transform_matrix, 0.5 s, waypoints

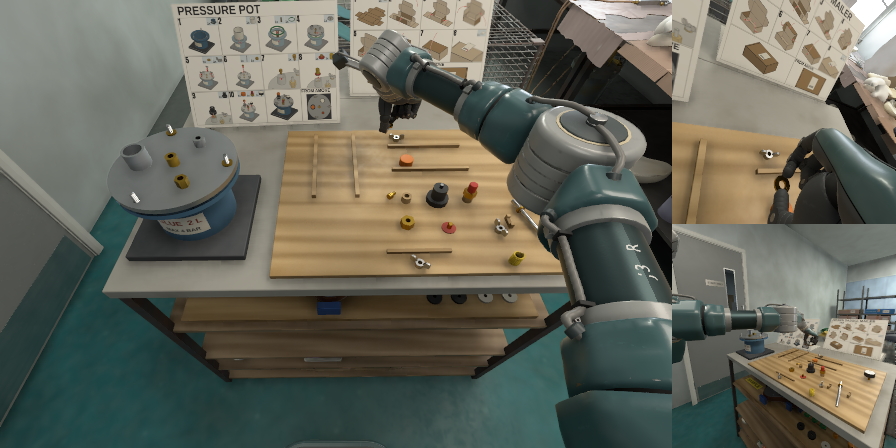R 762 -128 102, 0 0 -100, 85 -52 0, 6, tips 18 32 107, 18 61 108, 7 45 63, -10 42 56, -22 42 51. Base. Head 0 52. Camera 131 -3 539, 62 0 -79, 0 -100 0
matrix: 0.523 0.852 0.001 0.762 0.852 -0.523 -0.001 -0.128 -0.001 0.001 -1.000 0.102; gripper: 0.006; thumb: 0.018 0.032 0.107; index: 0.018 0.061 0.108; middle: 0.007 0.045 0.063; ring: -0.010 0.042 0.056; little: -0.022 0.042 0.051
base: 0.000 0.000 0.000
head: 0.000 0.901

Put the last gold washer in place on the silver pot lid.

matrix: -0.015 1.000 0.002 0.664 1.000 0.015 -0.004 0.034 -0.004 0.002 -1.000 0.145; gripper: 0.000; thumb: 0.018 0.037 0.104; index: 0.019 0.054 0.105; little: -0.021 0.041 0.051
